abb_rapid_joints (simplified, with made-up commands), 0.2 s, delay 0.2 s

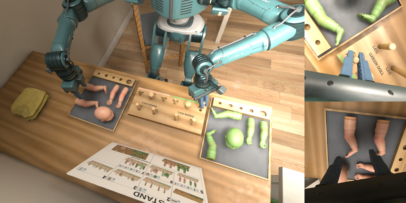R joints 93 36 -91 60 -92 92 -84, 601 -306 140, 3 -5 -100, -96 -30 -1, 59. L joints 106 44 -116 108 75 -79 110, 493 248 97, 26 26 -93, 71 -71 0, 11. Torso joints 327. Base. Camera 832 176 755, -39 -21 -90, -32 95 -8
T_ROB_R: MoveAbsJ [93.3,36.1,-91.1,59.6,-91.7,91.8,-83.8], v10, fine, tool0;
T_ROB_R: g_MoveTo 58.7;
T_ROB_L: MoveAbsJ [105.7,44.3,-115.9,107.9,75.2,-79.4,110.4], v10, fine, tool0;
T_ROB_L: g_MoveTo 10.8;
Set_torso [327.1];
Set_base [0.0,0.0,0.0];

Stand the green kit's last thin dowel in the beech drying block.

T_ROB_R: MoveAbsJ [90.3,33.9,-90.5,44.4,-90.6,89.9,-81.4], v400, fine, tool0;
T_ROB_L: g_MoveTo 0.0;
